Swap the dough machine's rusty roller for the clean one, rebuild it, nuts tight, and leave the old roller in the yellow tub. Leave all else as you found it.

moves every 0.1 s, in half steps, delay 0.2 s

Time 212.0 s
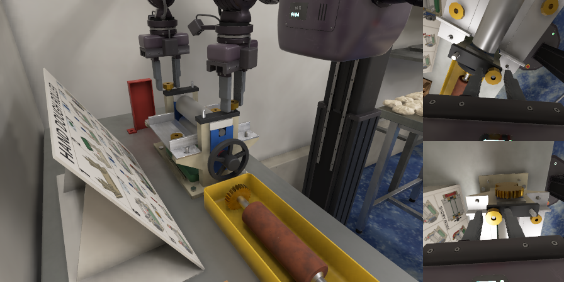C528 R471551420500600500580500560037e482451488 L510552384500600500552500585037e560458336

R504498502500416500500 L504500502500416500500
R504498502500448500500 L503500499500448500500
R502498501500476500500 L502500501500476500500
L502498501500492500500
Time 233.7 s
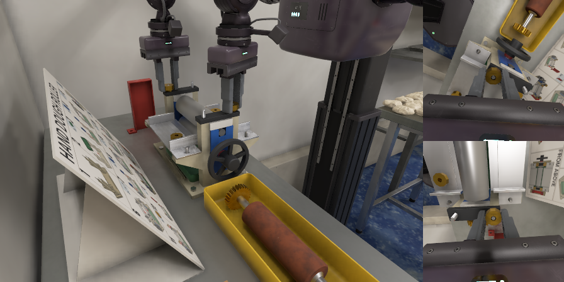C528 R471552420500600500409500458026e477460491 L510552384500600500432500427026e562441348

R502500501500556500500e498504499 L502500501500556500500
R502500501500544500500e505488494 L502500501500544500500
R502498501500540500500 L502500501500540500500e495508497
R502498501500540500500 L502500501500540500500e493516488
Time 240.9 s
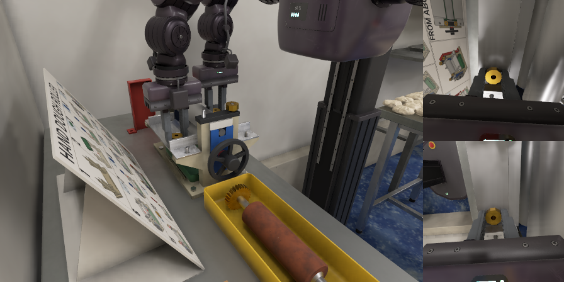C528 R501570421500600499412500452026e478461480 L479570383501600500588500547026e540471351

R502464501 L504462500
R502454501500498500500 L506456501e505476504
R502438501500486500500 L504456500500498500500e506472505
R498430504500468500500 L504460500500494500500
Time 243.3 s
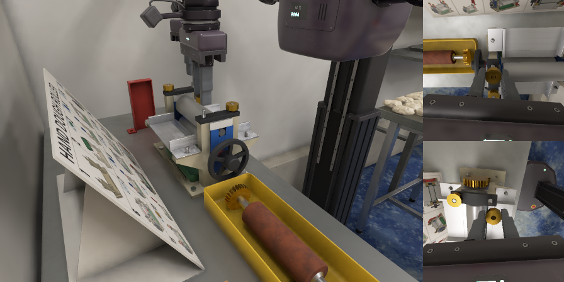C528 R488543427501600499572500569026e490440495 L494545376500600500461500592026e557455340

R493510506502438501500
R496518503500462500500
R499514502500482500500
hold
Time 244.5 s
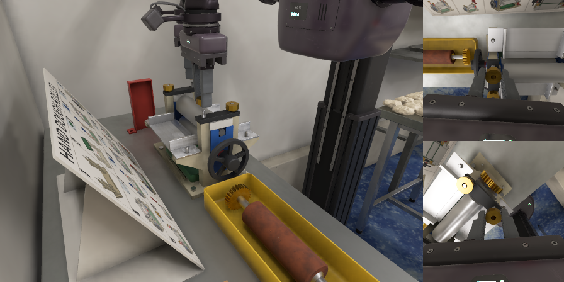C528 R486546428500600499518501598026e489441496 L495546376500600500461500592026e556456340

R502508501500496500500 L502508501
R502508501 L502508501
R502508501 L502508501
R502508501 L502508501
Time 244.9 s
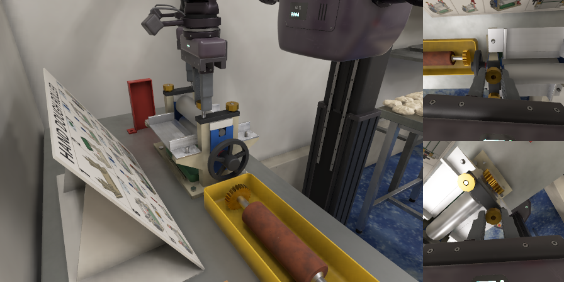C528 R486548428500600499510501600026e489441495 L495548376501600500462500593026e556457340

R504508502 L504508502
R504508502 L504508502
R502508501 L503508499
L502504501
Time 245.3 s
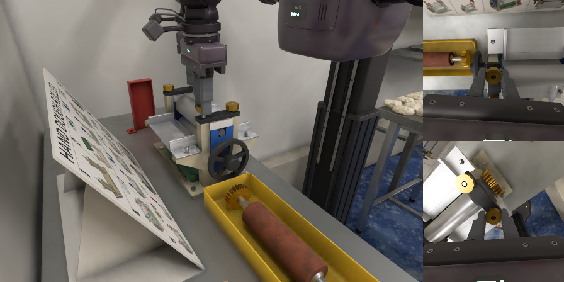C528 R486550428500600499510501599026e488442494 L495550376500600500462500593026e556458340

R503502499500500500500 L502502501
hold
hold
R503502499500550500500e480528506 L502502501500550500500
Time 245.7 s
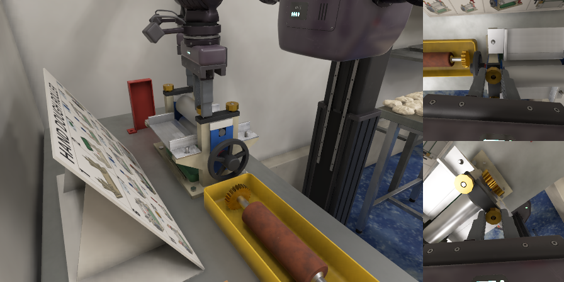C528 R486551428500600500510500599026e488442494 L495551376500600500462500593026e555459340

R503502499500600500500 L502502501500600500500
R502502501501616498500 L502502501500618500500e499476517
R502502501501618498500 L502502501500620500500
R503502499500620500500 L502502501500620500500e499474522
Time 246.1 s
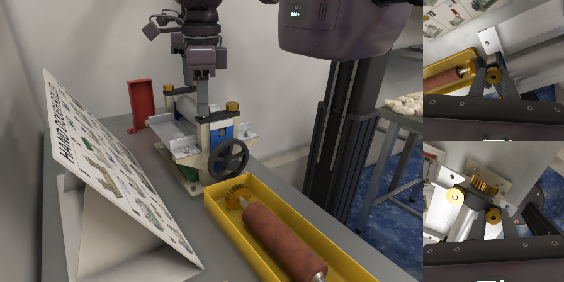C528 R486551428500600500554500584026e485447495 L495551376500600500509500600026e555457341

R503502499500620500500 L502502501500620500500
R503502499500620500500 L502502501500618500500e499474522
R503502499500620500500 L502502501500618500500
R503502499498620499500e492516503 L503502499500620500500e498488514
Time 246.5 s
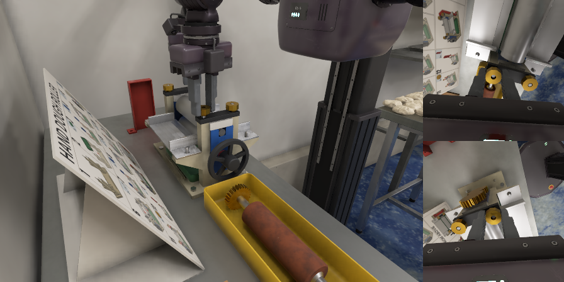C528 R486551428500600500600500510026e482452497 L495551376500600500584500555026e556451345

R503502499498620499500e496508500 L503502499500620500500e497498507
R503502499501620498500 L502502501500618500500e494502504
R503502499501618498500 L502502501500618500500e495504502
R503502499500620500500 L500502500500620500500
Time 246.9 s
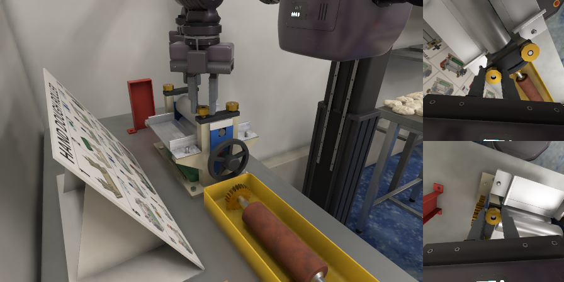C528 R486551428500600500569500428026e480455497 L495551376500600500595500469026e557447347

R503502499500620500500e492520503 L500502500500620500500e495504502
R503502499498620499500e496508498 L500502500500618500500
R503502499500620500500 L500502500500618500500e492504503
R503502499500618500500e502494496 L500502500498620499500e493512497
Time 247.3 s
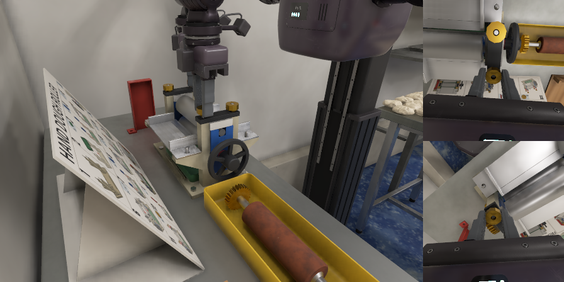C528 R486551428500600500487500401026e479458498 L495551376500600500535500406026e557446348

R503502499498618499500e503494499 L500502500500618500500
R503502499500620500500 L500502500500618500500e495504502
R503502499500620500500e499500497 L500502500500620500500e493506501
R503502499498620499500e501498498 L502502501500620500500e495504502
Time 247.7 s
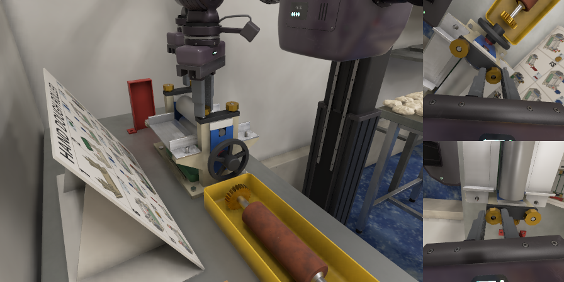C528 R486551428500600500414500448026e479458498 L495551376500600500448500414026e557446348

R503502499500612500511 L502504501500612500511e494502504
R503502499500578500500 L501502503501576498500
R503502499498542499500 L501502503500540500500e494508499
L502502501500516500500
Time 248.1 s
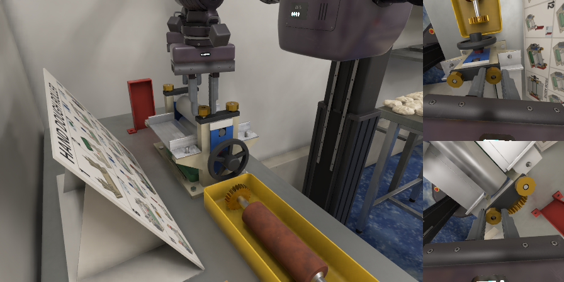C528 R486551428500600500404500529026e479458498 L495551376500600500402500481026e557446348

R502502501500504500500
hold
hold
L504498502
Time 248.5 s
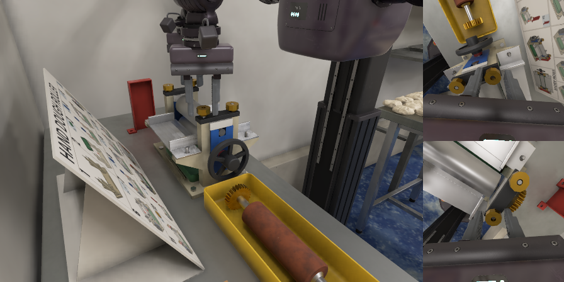C528 R486552428500600500409500540037e478459498 L494552376500600500400500493037e556447348

hold
hold
R503498499500450500500 L502500501500450500500
R503498499500400500500e507484494 L502500501500400500500
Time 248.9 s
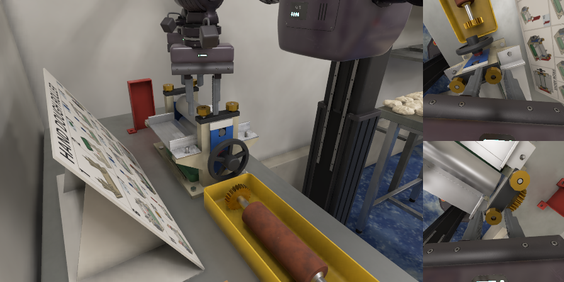C528 R486551428500600500408500540037e478459498 L495551376500600499400500493037e556447348

R503498499500384500500 L503498499499384502500
R502498501500382500500e507482494 L503498499499382502500
R502498501499382502500 L504500500500382500500
R504500502499382502500e508482493 L503500499500382500500
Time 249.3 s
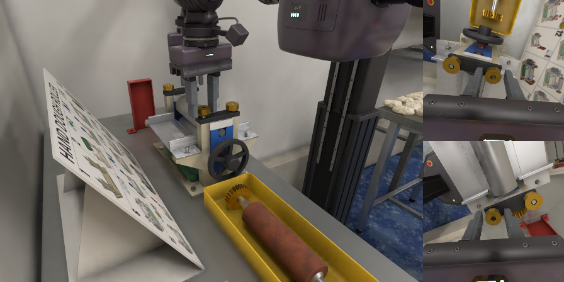C528 R486551428501600500404501472037e480457498 L494551376500600499429500430037e556451344

R504500502500382500500 L502498501499382502500
R502500501500382500500e511482492 L504498502499382502500e496524489
R502498501500382500500 L504500500500382500500e495512497
R504498500500380500500 L502500501500382500500e495504502
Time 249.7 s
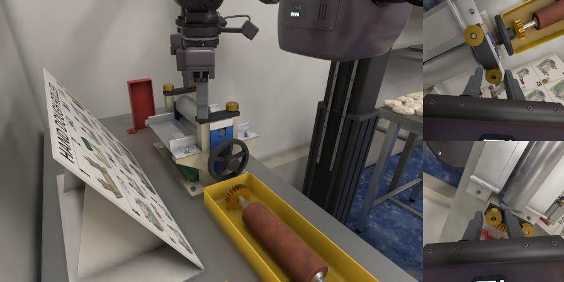C528 R486551428500600500463500407037e481453497 L494551376500600500511500401037e555457340

R504498500500382500500 L502498501500382500500e496502503
R502500501497382501500 L504498502500382500500e496502503
R502498501497382501500e499500497 L502498501499382502500e496500503
R502498501500382500500 L502500501499382502500e496500503
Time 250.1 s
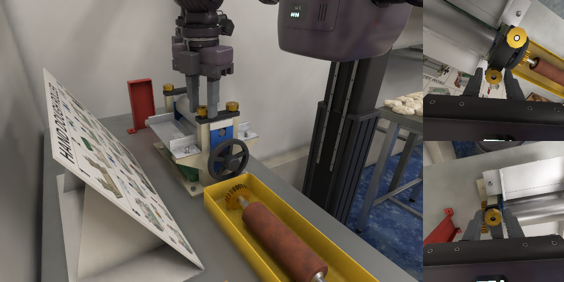C528 R486551428500600500550500413037e484448495 L495551376500600500584500446037e555459340

R502500501500382500500e498502495 L502500501500382500500e496506500
R500498500500382500500e496506498 L503498499500382500500e496502503
R502500501500382500500 L503500499500382500500e496502503
R503498499499382502500e499502497 L504500502500382500500e496500503
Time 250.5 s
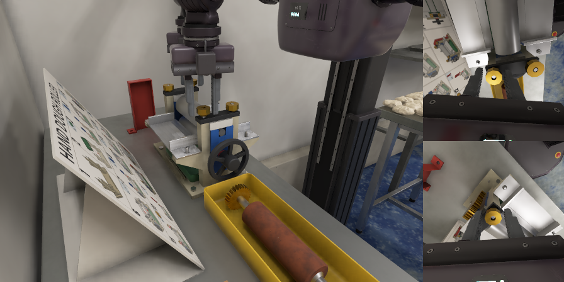C528 R486551428500600500599500485037e485447495 L494551376500600500595500533037e555459339

R504498500499382502500 L504498502500382500500e496504500
R504500502500382500500e500498496 L502498501500382500500e496498503
R502498501500382500500e496506498 L502500501500382500500
R502498501500388500484 L502498501499388502484
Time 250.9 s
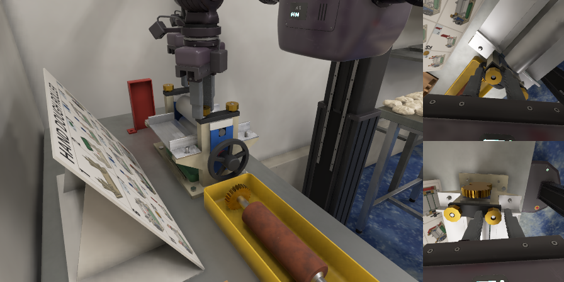C528 R486551428500600500574500568037e485447495 L495551376500600500534500594037e555459340

R502500501500418500500 L503498499499420502500e496516494
R502500501500452500500 L504500500500456500500
R502498501500480500500 L504498502500482500500
hold
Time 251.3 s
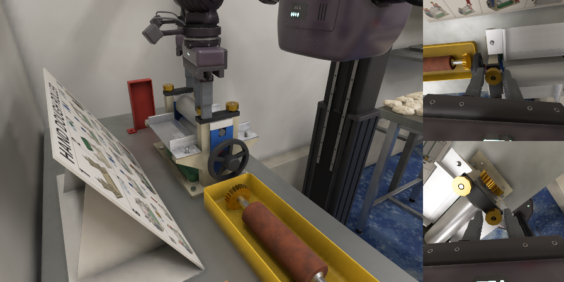C528 R486552428500600500512500599036e485446495 L494551376500600499465501594027e555461339

R502498501500500500500
L502498501500500500492
R503498499500500500492
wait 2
R502498501500550500500 L504500502500550500500
R502498501500600500500 L504500502500600500500e501478512
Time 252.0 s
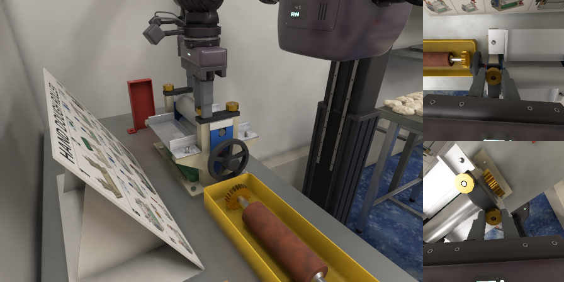C528 R486552428500600500506500600026e486446495 L495551376500600499461501592026e555461338

R502498501500616500500 L504500502501618498500
R502498501500618500500 L502500501501618498500
R502498501500618500500e488520501 L502500501500618500500e499476517
R503498499500618500500 L503500499500618500500
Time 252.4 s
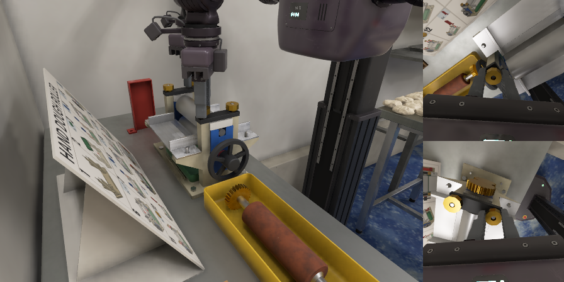C528 R486552428500600500569500572026e483449496 L495552376500600500530500595026e555458340

R503498499501618498500 L503500499500618500500
R503498499501618498500e490518502 L503500499500618500500e499474522
R502498501500620500500 L503500499500618500500
R502498501500618500500 L503500499500618500500
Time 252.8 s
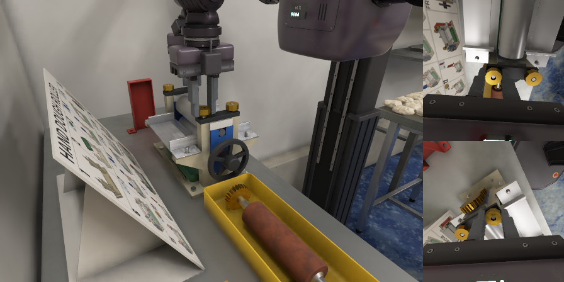C528 R486552428500600500600500491026e481454497 L495552376500600500593500536026e556453343

R502498501501618498500e493516501 L503498499498618499500
R503498499500618500500 L501498498498618499500e494492513
R503498499500618500500e496506498 L500500500500618500500e493506501
R503498499500618500500e501498498 L500500500500618500500e494508499
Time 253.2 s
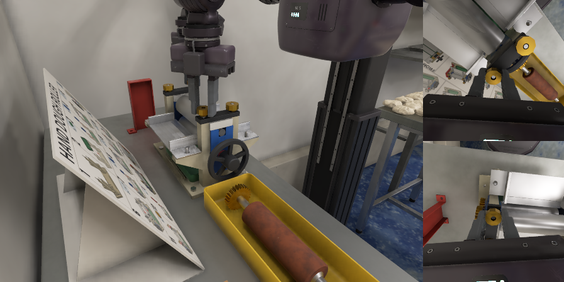C528 R486552428500600500555500416026e479457498 L495552376500600500586500450026e557447348

R503498499500618500500 L500500500500618500500e494502504
R503498499500620500500 L500500500500618500500e493504501
R503498499500618500500e501496498 L500500500500618500500e493502506
R503498499500618500500e504494497 L500500500500620500500e494502504
